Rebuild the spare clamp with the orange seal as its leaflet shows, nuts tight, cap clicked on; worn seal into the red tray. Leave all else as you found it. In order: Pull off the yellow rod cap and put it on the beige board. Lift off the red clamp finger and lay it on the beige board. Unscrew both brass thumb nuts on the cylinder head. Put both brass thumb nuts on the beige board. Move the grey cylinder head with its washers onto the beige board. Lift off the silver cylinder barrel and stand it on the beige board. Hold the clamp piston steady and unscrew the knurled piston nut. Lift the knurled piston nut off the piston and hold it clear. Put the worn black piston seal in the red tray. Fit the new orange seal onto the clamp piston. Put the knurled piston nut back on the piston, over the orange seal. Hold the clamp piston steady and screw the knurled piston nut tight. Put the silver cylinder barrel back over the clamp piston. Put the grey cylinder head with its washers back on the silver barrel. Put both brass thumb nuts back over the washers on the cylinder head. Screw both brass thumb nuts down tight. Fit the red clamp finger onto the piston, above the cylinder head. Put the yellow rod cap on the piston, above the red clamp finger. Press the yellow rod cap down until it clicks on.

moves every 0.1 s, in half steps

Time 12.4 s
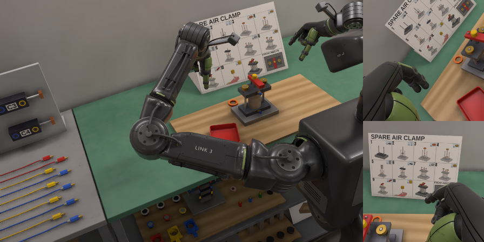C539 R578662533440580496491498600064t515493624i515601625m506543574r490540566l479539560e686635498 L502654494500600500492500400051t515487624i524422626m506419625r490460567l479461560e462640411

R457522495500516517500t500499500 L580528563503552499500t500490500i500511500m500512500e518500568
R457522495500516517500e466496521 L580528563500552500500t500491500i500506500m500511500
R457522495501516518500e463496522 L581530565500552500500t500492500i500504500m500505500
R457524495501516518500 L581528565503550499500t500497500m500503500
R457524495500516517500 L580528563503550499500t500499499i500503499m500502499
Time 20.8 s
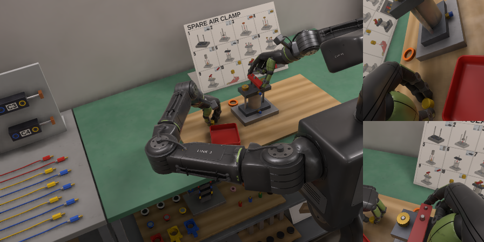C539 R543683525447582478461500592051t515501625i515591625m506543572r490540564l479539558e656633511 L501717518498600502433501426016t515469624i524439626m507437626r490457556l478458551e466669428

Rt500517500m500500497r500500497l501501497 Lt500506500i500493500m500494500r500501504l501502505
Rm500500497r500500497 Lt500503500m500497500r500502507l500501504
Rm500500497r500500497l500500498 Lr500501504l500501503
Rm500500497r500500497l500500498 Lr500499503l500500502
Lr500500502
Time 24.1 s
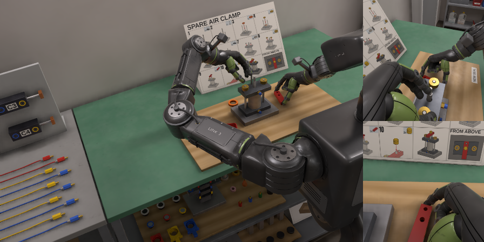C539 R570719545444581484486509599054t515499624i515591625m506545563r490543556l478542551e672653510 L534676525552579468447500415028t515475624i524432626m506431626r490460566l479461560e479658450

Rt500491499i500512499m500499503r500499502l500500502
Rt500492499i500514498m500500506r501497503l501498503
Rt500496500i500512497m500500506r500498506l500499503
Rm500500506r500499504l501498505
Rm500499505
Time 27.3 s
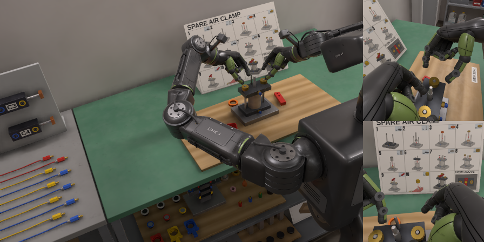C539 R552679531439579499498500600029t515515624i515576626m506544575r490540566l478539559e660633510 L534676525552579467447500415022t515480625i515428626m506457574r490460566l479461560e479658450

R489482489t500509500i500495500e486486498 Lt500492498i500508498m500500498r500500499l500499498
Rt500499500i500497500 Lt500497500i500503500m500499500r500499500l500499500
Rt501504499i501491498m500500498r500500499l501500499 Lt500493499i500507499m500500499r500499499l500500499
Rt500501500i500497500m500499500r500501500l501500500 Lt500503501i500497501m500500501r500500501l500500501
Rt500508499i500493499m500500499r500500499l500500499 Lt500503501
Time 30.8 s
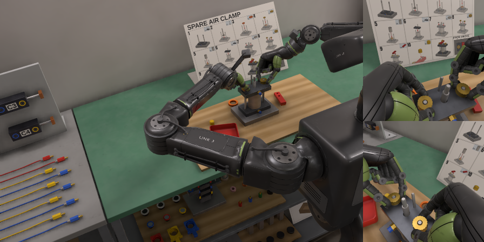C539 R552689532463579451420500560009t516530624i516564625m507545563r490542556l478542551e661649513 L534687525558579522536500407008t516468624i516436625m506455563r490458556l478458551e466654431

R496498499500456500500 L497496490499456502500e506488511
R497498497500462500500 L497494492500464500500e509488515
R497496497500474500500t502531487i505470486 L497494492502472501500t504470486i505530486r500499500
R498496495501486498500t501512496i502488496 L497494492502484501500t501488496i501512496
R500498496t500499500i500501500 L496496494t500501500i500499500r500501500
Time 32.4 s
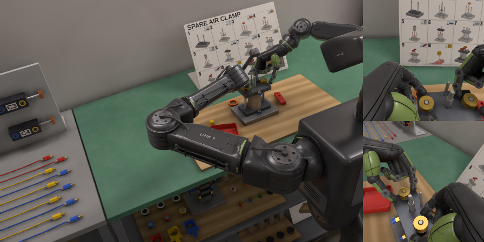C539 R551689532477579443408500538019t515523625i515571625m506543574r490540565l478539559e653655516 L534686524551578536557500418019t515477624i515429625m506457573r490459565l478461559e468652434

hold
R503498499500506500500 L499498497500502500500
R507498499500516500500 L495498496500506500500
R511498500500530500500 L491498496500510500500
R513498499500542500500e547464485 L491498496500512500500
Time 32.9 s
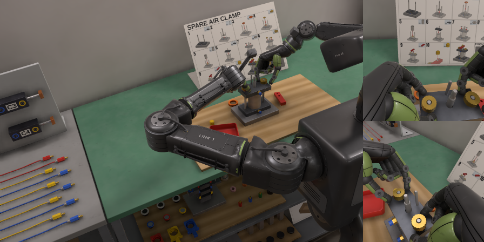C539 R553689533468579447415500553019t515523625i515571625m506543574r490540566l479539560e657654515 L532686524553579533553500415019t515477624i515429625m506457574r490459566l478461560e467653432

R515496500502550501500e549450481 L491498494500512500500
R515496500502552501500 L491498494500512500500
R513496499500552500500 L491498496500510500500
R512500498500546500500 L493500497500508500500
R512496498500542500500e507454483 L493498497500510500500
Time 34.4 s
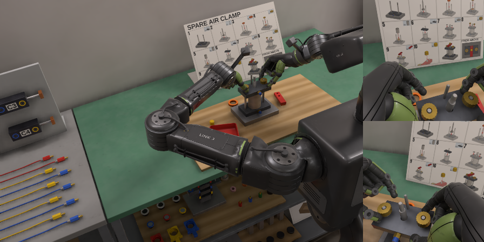C539 R552688528443579477462500593022t515523625i514577626m506543574r490540566l479539560e665636509 L534687528557579523538499408026t511484625i515429625m506457574r490459566l478461560e468652433

R472500515i502492500 L535498484t510492500
R478500545i501493499e468496509 L527496455t506491499
R498498538i500498500e488496502 L503496456t500498500
R517496516i499501500e512500496 L482496475t497501500
R526496515t498505499 L477498482m500500501
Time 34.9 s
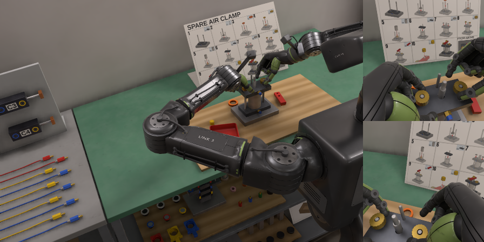C539 R550689534443579476461500592026t518516626i516570626m506543574r490540566l479539560e661635510 L535686522557579524539500408022t517476624i515422626m506457574r490459566l478461560e466652430

R526496517t496508498 L480498481i500508499
R526498521t496511498 L483498478i500511499
R526496517t496514498 L483500484i501512499
R529496475t499514498 L477500525i501512499
R531498433t501506499e539498483 L472500564i501507499
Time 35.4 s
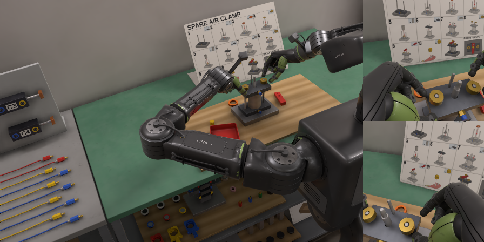C539 R557688533443579476462500592014t513527623i515571626m506543574r490540566l479539560e667636508 L529686523557579524539500408017t516477624i515433625m506457574r490459566l478461560e464653426

R513498447t502498501 L491500550i500499500
R489498480t501495501 L514498514i500496500
R474498494 L526498500
R471498492 L532500502i500497500
R471498486 L533500509t507497501e514492525
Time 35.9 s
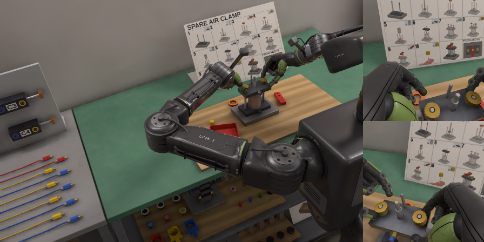C539 R553688529443579477462500593021t515523624i514576626m506543574r490540566l479539560e666635508 L532686528557579523539499408025t510483624i515430625m506457575r490459566l478461560e467653432

R473500487i501494499 L531498508t508493500
R471500514i501492499 L529494482t507490500
R475500542i501492499 L526494452t504491499
R496498537i500498500 L505496457t500498500
R519498518i500501500e510496496 L484498476t498502500
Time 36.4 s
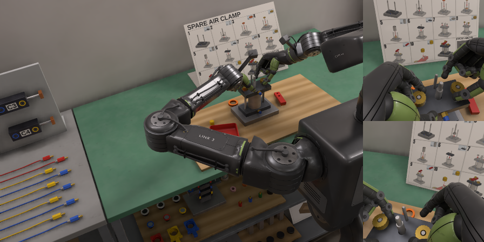C539 R549689534443579476461501592024t517518625i515569625m506543574r490540566l479539560e660636510 L537686522557579524539500408020t518475624i516424626m506457575r490459566l478461560e467652432

R528498516 L476500484t497502500i499504500
R526496517t497508499 L478500480t498502500i499508500
R524496521t497511499 L481500477i499511499
R524496516t497513498 L483500484i500513499
R529498475t499514498 L477500525i501512499
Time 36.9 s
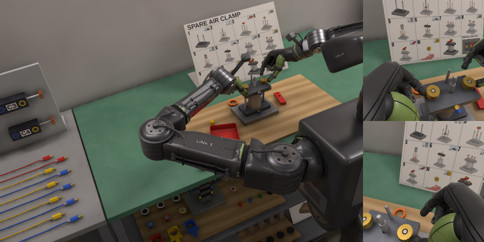C539 R555688537443579476462500592017t514524624i515571625m506543574r490540566l479539560e665636509 L530686519557579524539500408018t515477625i514431625m506457574r490459566l478461560e464653425

R531498435t500506499 L473500562i501507499e513496531
R512496449t501498501 L491500548i501499500
R489496478t501495501 L515496517i500495500
R476500495 L525496502
R471498492 L529498503t504498500
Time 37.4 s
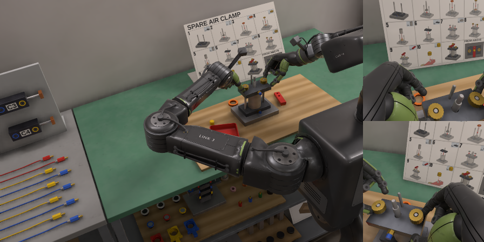C539 R555688529443579477463500593020t515523624i514574625m506543574r490540566l479539560e668636508 L530686528557579524539500408023t509481624i515430625m506457575r490459566l478461560e467652431

R469500485e468492509 L531500508t508497500
R471500486i501494500 L533500509t509493500
R472500515i501492500 L531496482t508490499
R476500544i500492499 L526494452t505490499
R496498537i500498500 L504496454t500498500
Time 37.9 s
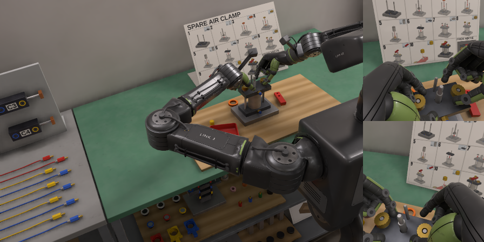C539 R548689533443579476461501592022t515519625i515569625m506543574r490540566l479539560e660635510 L538686523557579524539500408017t519475624i515428625m506457575r490459566l478461560e468652433

R517496518i500501500 L484498474t497501500
R528496516e520498493 L476500484t497503501e490496477
R527498518t497508499e520496493 L477500482t498502500i500508499
R528498522t496511499 L477498476i500511499
R527496524t497514498 L478498474i500513499
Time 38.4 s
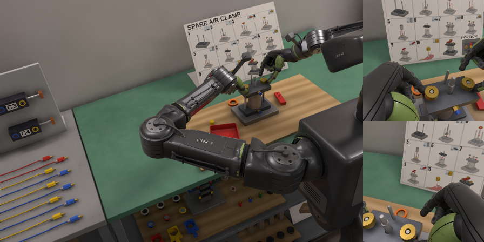C539 R554688538443579476462500592022t514520625i515571625m506543574r490540566l479539560e664635509 L531686518557579524539500408020t515477624i515427625m506457574r490459566l478461560e464652426

R517498516t499514498 L490498483i501511499
Rt501504500 L496498494i500503499
Rt501497501 Li500497500
Rt501495501
hold
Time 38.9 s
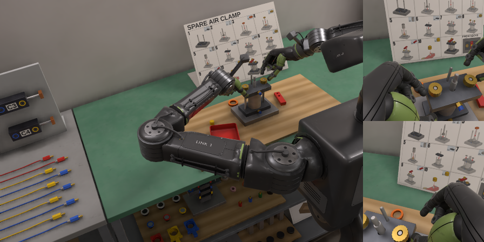C539 R555688539443579476462500592018t515524624i515571625m506543574r490540566l479539560e666635509 L530686517557579524539500408019t515477624i515431625m506457575r490459566l478461560e463652423

Li500498500
hold
R501496496
L499498497
hold
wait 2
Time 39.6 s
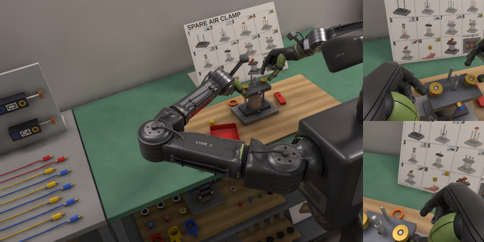C539 R555688539443579476462500592019t515523624i515571625m506543574r490540566l479539560e666635509 L530686517557579524539500408019t515477624i515429625m506457575r490459566l478461560e463652423

R514498456 L488498540
R523498423 L480500576
R508496443 L497500555
R487496480 L517498516
R474498494500498500500e471490508 L526496500
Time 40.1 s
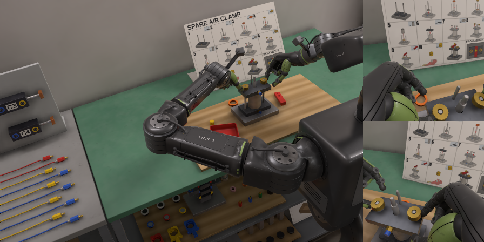C539 R557688529443579477462500593019t515523624i515571625m506543574r490540566l479539560e669636507 L529686528557579524539500408020t512478624i515429625m506457575r490459566l478461560e466652430

R469498492 L530498501
R467498485 L532500506t508498501
R471498486i501493500 L534500507t510495501e513492522
R474500515i501491499 L533498483t510491500
R478500545i501492499 L530494454t507490499
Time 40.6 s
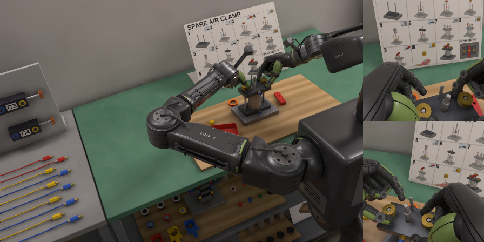C539 R549688529443579476461500592019t515523624i515571626m506543574r490540566l479539560e662634509 L536686527557579524539500408021t517479625i515429625m506457575r490459566l478461560e468651434

R496498537i500499500 L506496457t500497500
R517496516 L483496478t497501500
R526496515i499502500e520496493 L476498484t496502500i499505500
R526498517t497507499 L478498480i499508500
R524496521t496510499 L482500475i500510499
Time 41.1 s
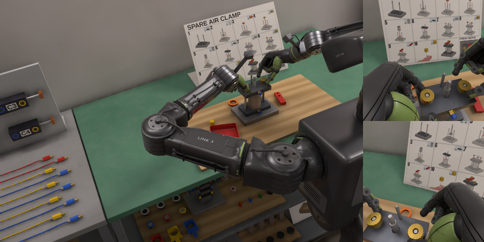C539 R551688535443579476461500592027t517514625i515570625m506543574r490540566l479539560e663634509 L533685520557579524539500408023t516477624i514422626m506457575r490459566l478461560e465652427

R526496517t496513498 L483500484i501512499
R531498476t498514498 L477500525i501510499
R533498436 L472500564i501505499
R513496447t501499500 L492500551i500498500e517494537
R489496480t502495501 L515498517i500496500
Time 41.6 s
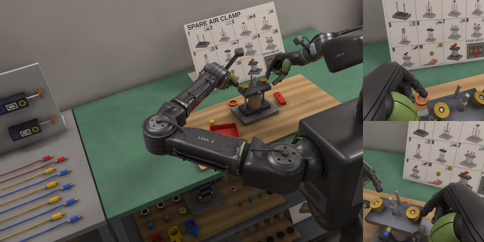C539 R558688529443579477462500592014t514528623i515571625m506543574r490540566l479539560e670636507 L528686528557579523539499408018t514478624i516434625m506457574r490459566l478461560e466652430

R474498494 L524496499i499496501
R471498492e468492509 L528500500
R469500485t500499500 L533500509t507498501
R471500486i502494500 L534500507t509495501
R473500513i502491499 L534496481t510491500
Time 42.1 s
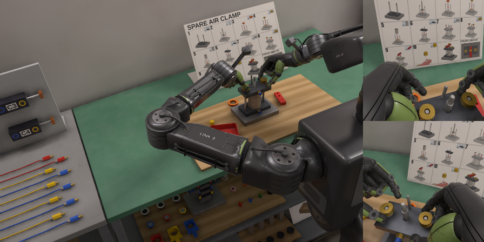C539 R551688528443579476462500592021t515523624i515575626m506543574r490540566l479539560e663634509 L534686529557579523539499408026t513484625i515429626m506457575r490459566l478461560e468651434

R476500542 L528494453t506490499
R495498539i500498500 L505496457t500497499
R517498518i499501500e510496496 L482498475t497501500
R527496513 L476500484i500505499
R526496517t496507499 L478498480i500508498
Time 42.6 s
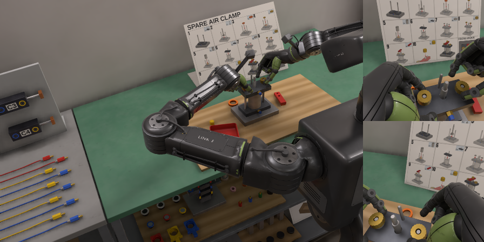C539 R551688535443579476461500592026t518516625i515570625m506543574r490540566l479539560e662634509 L534685521557579524539500408022t516476624i515422627m506457575r490459566l478461560e466652429

R524496521t496510499i500501500 L483498478i500511498
R524496516t496513498 L484500485i501512498
R529498475t499514498 L477500525i501509499e502496505
R533498436 L470502563i501505499e513496531
R513496447t501499500 L491498550i500498501e516494535
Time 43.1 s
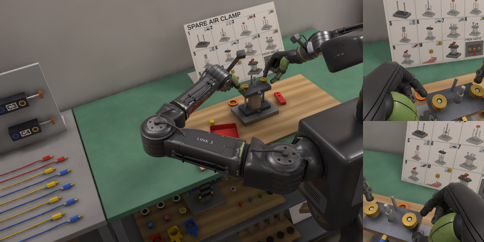C539 R557688531443579476461500592014t514528623i515571625m506543574r490540566l479539560e669635507 L528686526557579524539500408017t515477625i515434624m506457574r490459566l478461560e465652428

R489498480t501495501 L516498515i500496501
R474498494 L526496500
R471498492 L530498501
R469498485i501496500 L531500508t507498500
R471500486i501493500 L533500509t509495500
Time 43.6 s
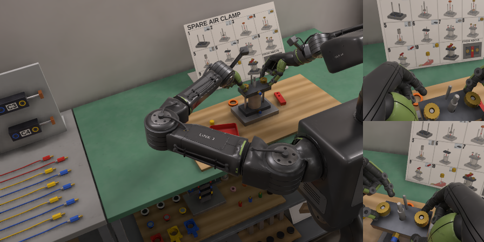C539 R552687528443579477462500592022t515523624i514577626m506543574r490540566l479539560e665634508 L532686528557579523539499408026t509484625i515430625m506457575r490459566l478461560e468651433

R473500513i501491499e466494510 L533496483t510491499
R478500545i501492499e467494508 L528494453t506490499
R496498537i500498500 L505496457t500497500
R517498516i499501500 L482498475t497501500
R526496515 L476498484i499504499
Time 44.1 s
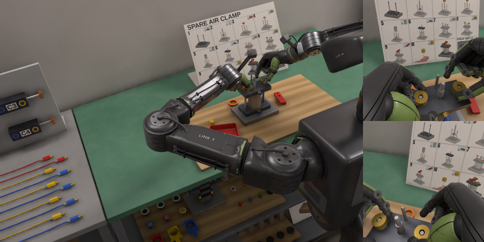C539 R549688534443579476461500592024t518517625i515569625m506543574r490540566l479539560e661634510 L536685522557579524539500408021t517475624i516423626m506457575r490459566l478461560e466651430

R526496517t497507499i500501500 L478500480t498502500i499508499
R528496522t496510499 L479500477i499511499
R527496524t497513498 L480500475i500512498
R517498516t499513498 L487498484i501509498
Rt501504499 Li501501500
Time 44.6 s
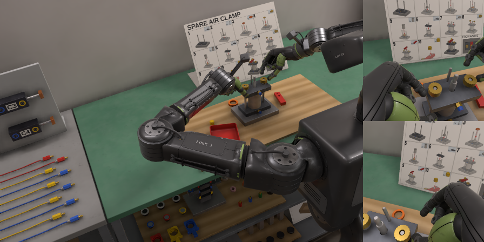C539 R555688539443579476461500592015t514526623i515570625m506543574r490540566l479539560e666635508 L530685517557579524539500408018t515477624i515433624m506457574r490459566l478461560e463652423

R503498499t501498501 Li500497501
Rt501496501
R504496491t501496501 L500498504
R514496456e516492492 L489498539i500499500
R523498427t500499500e529494486 L480500570
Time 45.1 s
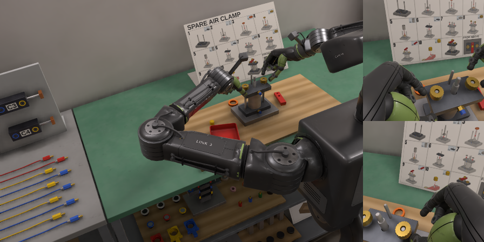C539 R556688535443579476461500592018t515523624i515570625m506543574r490540566l479539560e667634507 L529685521557579524539500408019t515477624i515430625m506457574r490459566l478461560e464652425

R508498447 L496500552
R486498481 L517500518
R474498494 L525498502
R469498492 L530498501
R467498485 L534500507t507498501
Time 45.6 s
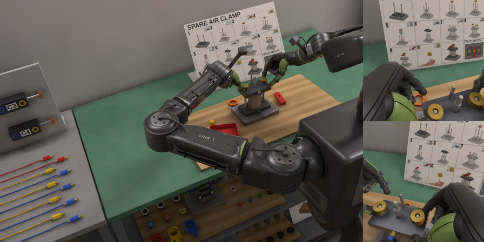C539 R554687529443579477462500593022t515523624i514576626m506543574r490540566l479539560e666634508 L531685528557579524539500408023t508481624i515429625m506457575r490459566l478461560e467652432

R471500486i501493500 L536500508t510495501e513492522
R474500515i501492499 L534498481t511490500
R478500545i501493499e468496509 L528494453t507489499
R496498537i500498500e486494503 L504496458t500497499
R517496518i500501500 L482498475t497501500
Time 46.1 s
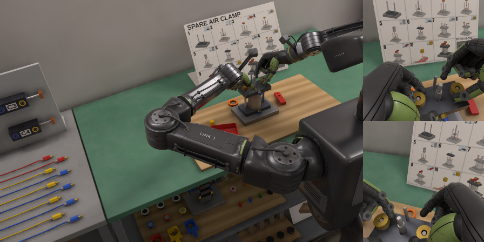C539 R548688534443579476461500592023t516518625i516569625m506543574r490540566l479539560e660633510 L537685523557579524539500408018t519475624i515426626m506457575r490459566l478461560e467650431

R526496515 L474500483t496503500
R526496517t497508499 L480500481i500508499
R524496521t496511499 L485498479i500509499
R526498517t496513498i499500500 L486500486i501510499
R531498476t498514498 L478500528i501508499
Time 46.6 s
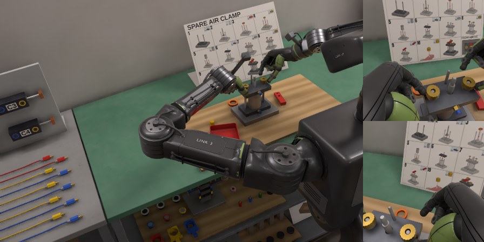C539 R554688537443579476461500592021t513521625i516570625m506543574r490540566l479539560e665634508 L531685518557579524539500408019t515477624i515430625m506457574r490459566l478461560e464651425

R533498436t501507499e539498483 L472502564i500503499
R513496447t502498500 L491500550i500498500
R487498478t502496501 L513498516
R474498494t501496501 L524496499i500497501
R471498492 L528498500
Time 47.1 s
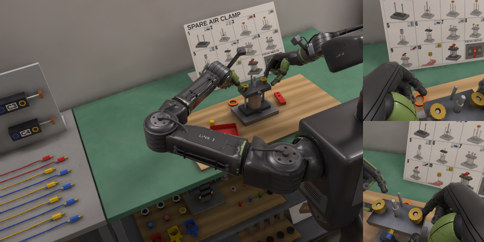C539 R556687529443579477462500593020t515524624i514575625m506543574r490540566l479539560e667634507 L530685528557579524539500408022t510480624i515430625m506457575r490459566l478461560e467651431

R471500486 L531498508t506496501
R475500488i502493500 L531500508t506493500
R474500515i501491499 L529498482t504490500e503492503
R476498544i501492499 L524494451t502491499
R496498537i500498500e486496503 L503494456t500498500
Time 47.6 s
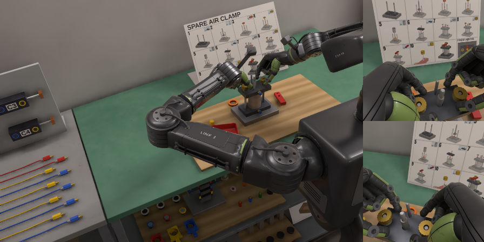C539 R548688533443579476461500592018t515523625i516569625m506543574r490540566l479539560e660634510 L537685524557579524539500408017t517475625i515429625m506457575r490459566l478461560e468650432

R517498516i500501500 L484498476t498501500
R527498513i499502500 L476500484t498503500
R527498518t497507499 L481500482i499508499
R528496522t497509498 L483500478i500509499
R526498521t499511498 L480500479i501510499
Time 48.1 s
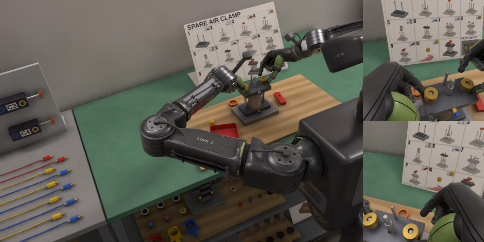C539 R553687537443579476461500592023t513518625i515570625m506543574r490540566l479539560e664634509 L532685519557579524539500408020t516477624i514427626m506457574r490459566l478461560e464651426

R519498495t501510498 L484498502i501507499
R513496468500504500500t501501500 L491496529500504500500i500501500
R497494464500518500500t501497501 L506498533500518500500i500498500
R485496472500532500500 L518498525500532500500i500497500
R480498481500532500500e464490509 L519496516500532500500i500498500
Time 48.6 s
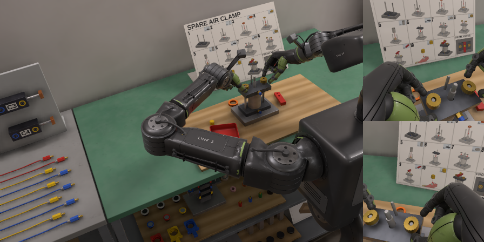C539 R555687533441579483473500596018t515524624i515570625m506543574r490540566l479539560e665634508 L531685524559579516527500404019t515477624i515431625m506457575r490459566l478461560e466652429

R481496488502524501500t500505500i500495500 L516496509502524501500t500494500i500505500
R490496492502514501500t500501500i500498500 L510498502502512501500t500497500i500501500
Rt500506499i500495499m500500499r500500499l500500499 Lt500493499i501505499m500500498r500500499l501500499
Rt500504500i500496500m500501500r500500501l500499500 Lt500495500i500504500m500499500r500501500l501500500
Rr500500501 L501498498500500500500i499503500
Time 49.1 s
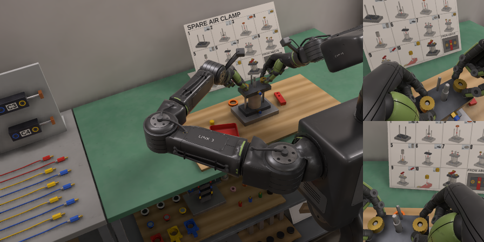C539 R552687531439579491485500599012t515528624i515566625m506543574r490540566l479539559e660633509 L533685525561579510516500401012t515472624i516434625m506457573r490460565l479461559e467653431

Rt500499500i500501500m500500501 L501498498t500499500i500499500m500500501
Rt500504499i500496499m500500499r500500498l500501499 Lt501495498i501504498m500500498r500499499l500500499
Rt500508497i501491497m500500497r500500497l501500497 Lt501490497i502509498m500500497r500500497l500500497
Rt501510497i501490497r500500497l501500497 Li501510498m500500497
Rt501511497i501490497m500500497r500500497l501500497 Lt501490498i501510498m500500497r500500497l501500497
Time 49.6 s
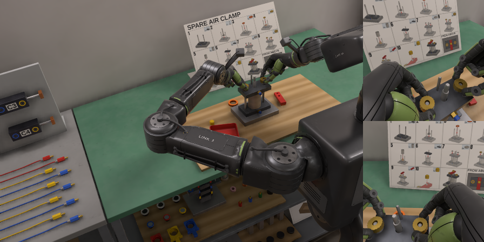C539 R552687531439579491485500599010t515529623i515564625m506544572r490540564l479539557e660633509 L533685525561579510516500401010t515471624i516435625m507456572r490460563l479460557e467653431

Rm500500497r500500497 Lt501489497i501510497m500500497r500500497
Rm500500497r500500497l500500498 Lm500500497r500500497l500500498
Rm500500497r500500497l500500498 Li501510497m500500497r500500497l500500498
R501498498500498500500 Lm500500497r500500497l500500498
R500496500500490500500m500500497r500501497l500501498 L501496498500492500500
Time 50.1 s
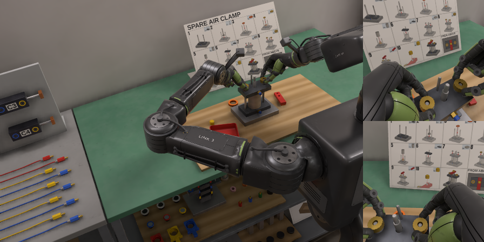C539 R552687531439579491484500599010t515529624i515564624m506544567r490540560l479539554e660633509 L533685525561579510516500401010t515470624i516435625m507456567r491460559l479460554e467653431

R502494501500484500500 L501494496500482500500m500500497r500499498l500499498e500484496
R502494501500478500500m500500497l500501498 L501492496500478500500
R502494501500476500500m500501497r500501498 L501492496500476500500
R502494501500478500500 L501494496500478500500m500499498r499499499l500499499
R500494500500482500500 L501494496502482501500
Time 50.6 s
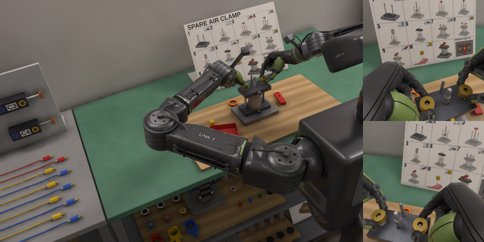C539 R552686531442579479466500594011t515529624i515564624m506545563r490541557l479540551e663633508 L533684525558579521534500406010t515470624i515435625m507456564r490459557l479459552e467649430

R500494500500488500500r499502499l500501499 L501494496500488500500
R501496498e496492499 Lt500489497r500498499
hold
hold
hold
